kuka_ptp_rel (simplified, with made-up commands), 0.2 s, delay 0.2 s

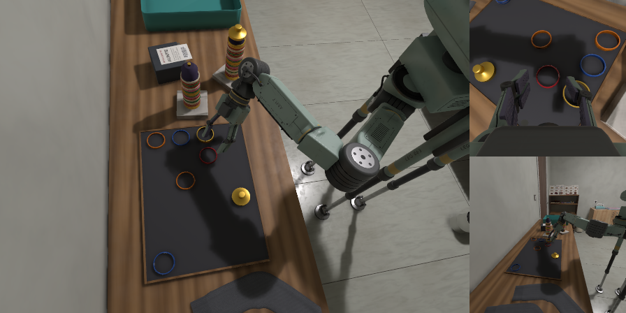R joints -43 104 87 112 114 99 84, 792 -11 73, 50 41 -76, 53 -84 -10, 68. Torso joints 560. Base. Camera 881 383 841, -17 -39 -91, -98 20 9

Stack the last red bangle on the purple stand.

PTP_REL {A1 -0.11, A2 -0.03, A3 0.04, A4 -0.03, A5 0.06, A6 -0.11, A7 0.10}
